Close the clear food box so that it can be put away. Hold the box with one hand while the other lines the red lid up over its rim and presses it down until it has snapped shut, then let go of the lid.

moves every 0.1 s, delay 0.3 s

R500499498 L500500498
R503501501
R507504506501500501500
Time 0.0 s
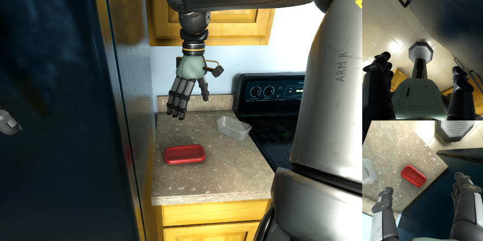C530 R508561379499600500436500423126t500425645i523574647m500574647r477574647e556489319 L435531282500600499565501576126t500576645i523426647m500426647r477426647e454476207

R514509514503500503500
R522514523504500504500
R528518529504500505500
R531521533505500506500
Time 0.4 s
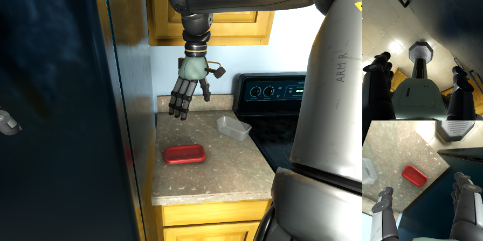C530 R510562382498600501436500423126t500425645i523574647m500574647r477574647e557490320 L435531282500600499565501576126t500576645i523426647m500426647r477426647e454476208

R531522534506500506500 L500499498
R531522534506500505500
R532521534505500505500
R531521533505500505500
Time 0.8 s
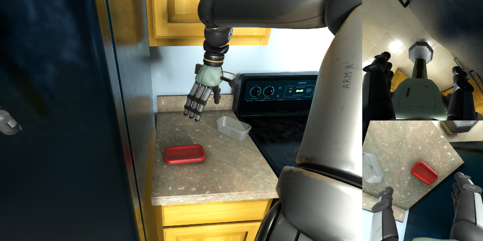C530 R522571396490599508436499423126t500425645i523574647m500574647r477574647e567497324 L435531282500600499565501576126t500576645i523426647m500426647r477426647e453476207

R532522534506500506500
R532522535506500506500
R533522535506500505500
R532522534506500505500
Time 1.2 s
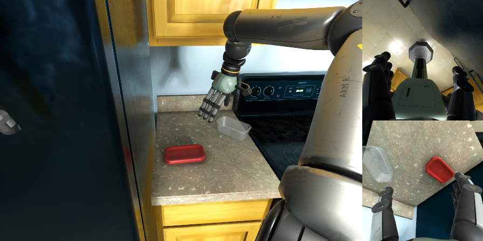C530 R536581412482597514436499423126t500425645i523574647m500574647r477574647e575507329 L435531282500600499565501576126t500576645i523426647m500426647r477426647e454476207

R531521534506500506500
R531521535506500506500
R531521533505500505500
R529519531505500505500
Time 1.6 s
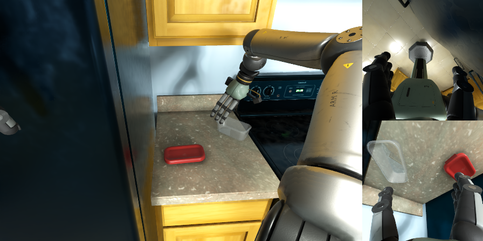C530 R549591429473594522436499423126t500425645i523574647m500574647r477574647e579517335 L435531282500600499565501576126t500576645i523426647m500426647r477426647e453476207

R522514524505501504500
R515509515
R508503506502500501500
R502500500
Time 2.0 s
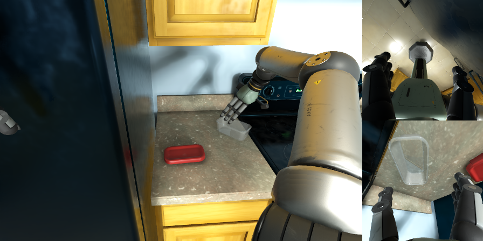C530 R562601444465590528436499423126t500425645i523574647m500574647r477574647e576529342 L435531282500600499565501576126t500576645i523426647m500426647r477426647e453476207

hold
hold
R500499498
hold
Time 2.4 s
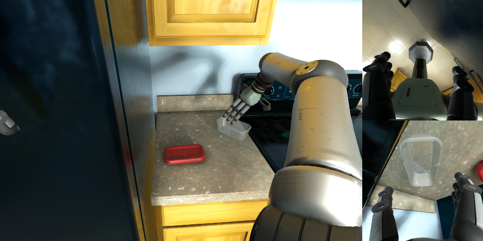C530 R565603447464588530436500423126t500425645i523574647m500574647r477574647e574533345 L435531282500600499565501576126t500576645i523426647m500426647r477426647e453476207

R500500497t500502500i500498500m500498500r500498500
R499504497t500505500i500495500m500495500r500495500
R499512496500501500500
R500523495500502500500t500504500i500496500m500496500r500496500
